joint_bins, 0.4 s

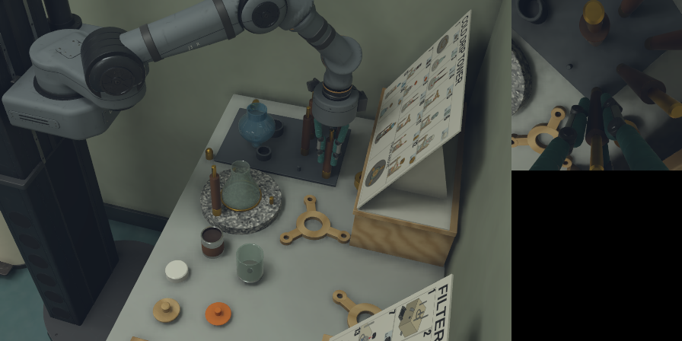R joints 22 -57 68 71 -13 48 22, 583 203 837, 0 0 -100, 0 100 0, 21. Torso joints 829. Camera 726 -842 1852, -21 67 -72, 95 30 0

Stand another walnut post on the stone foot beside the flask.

130 125 113 136 126 137 126 26 128
